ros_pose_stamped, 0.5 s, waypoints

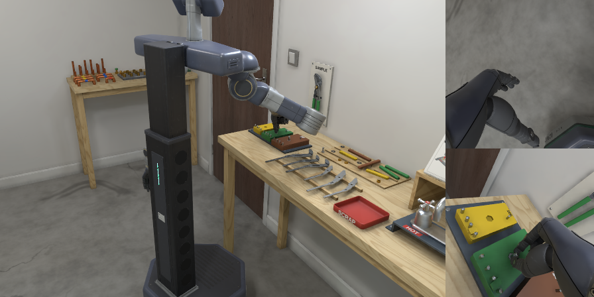R 493 -65 904, 8 3 -100, 95 29 8, 0, tips 15 34 124, 16 54 126, 6 45 63, -10 43 56, -22 41 51. L 107 468 496, -9 -47 -88, -15 -87 48, 96, tips 15 12 123, 21 -106 124, 4 -106 125, -13 -107 122, -28 -104 102. Base. Camera -948 -1185 1612, 63 66 -41, 72 -69 0
right_pose: {position: {x: 0.4934, y: -0.0648, z: 0.9040}, orientation: {x: 0.594, y: 0.803, z: 0.037, w: 0.021}}
right_gripper: {position: 0.0000}
right_thumb: {thumb_x: 0.0150, thumb_y: 0.0344, thumb_z: 0.1243}
right_index: {index_x: 0.0161, index_y: 0.0542, index_z: 0.1263}
right_middle: {middle_x: 0.0065, middle_y: 0.0446, middle_z: 0.0626}
right_ring: {ring_x: -0.0100, ring_y: 0.0431, ring_z: 0.0557}
right_little: {little_x: -0.0217, little_y: 0.0415, little_z: 0.0513}
left_pose: {position: {x: 0.1074, y: 0.4682, z: 0.4956}, orientation: {x: 0.965, y: -0.082, z: -0.026, w: 0.246}}
left_gripper: {position: 0.0960}
left_thumb: {thumb_x: 0.0151, thumb_y: 0.0120, thumb_z: 0.1231}
left_index: {index_x: 0.0211, index_y: -0.1057, index_z: 0.1242}
left_middle: {middle_x: 0.0040, middle_y: -0.1062, middle_z: 0.1253}
left_ring: {ring_x: -0.0125, ring_y: -0.1069, ring_z: 0.1215}
left_little: {little_x: -0.0281, little_y: -0.1044, little_z: 0.1022}
base: {forward: 0.0000, left: 0.0000, turn_left: 0.000}

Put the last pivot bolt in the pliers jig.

right_pose: {position: {x: 0.4934, y: -0.0648, z: 0.9042}, orientation: {x: 0.594, y: 0.804, z: 0.037, w: 0.021}}
right_gripper: {position: 0.0100}
right_thumb: {thumb_x: 0.0149, thumb_y: 0.0296, thumb_z: 0.1243}
right_index: {index_x: 0.0152, index_y: 0.0643, index_z: 0.1252}
right_middle: {middle_x: 0.0065, middle_y: 0.0430, middle_z: 0.0679}
right_ring: {ring_x: -0.0100, ring_y: 0.0414, ring_z: 0.0614}
right_little: {little_x: -0.0207, little_y: 0.0389, little_z: 0.0555}
left_pose: {position: {x: 0.1075, y: 0.4683, z: 0.4955}, orientation: {x: 0.965, y: -0.082, z: -0.026, w: 0.246}}
base: {forward: -0.0003, left: -0.0002, turn_left: 0.000}
